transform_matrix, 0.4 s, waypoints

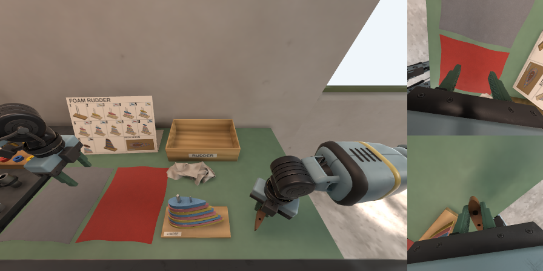R 319 -195 102, -1 1 -100, -57 -83 0, 23. L 399 402 196, 1 -1 -100, 100 0 1, 59. Base. Head 0 43. Camera 160 0 586, 73 0 -68, 0 -100 0
right matrix: 0.825 -0.565 -0.007 0.319 -0.565 -0.825 0.006 -0.195 -0.009 -0.001 -1.000 0.102; gripper: 0.023
left matrix: 0.004 1.000 0.005 0.399 1.000 -0.004 -0.006 0.402 -0.006 0.005 -1.000 0.196; gripper: 0.059
base: 0.000 0.000 0.000
head: -0.001 0.752

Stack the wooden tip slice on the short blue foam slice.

right matrix: 0.986 -0.164 -0.010 0.343 -0.164 -0.986 0.001 -0.174 -0.010 0.000 -1.000 0.143; gripper: 0.022
left matrix: 0.004 1.000 0.006 0.399 1.000 -0.004 -0.006 0.402 -0.006 0.006 -1.000 0.196
head: -0.001 0.749
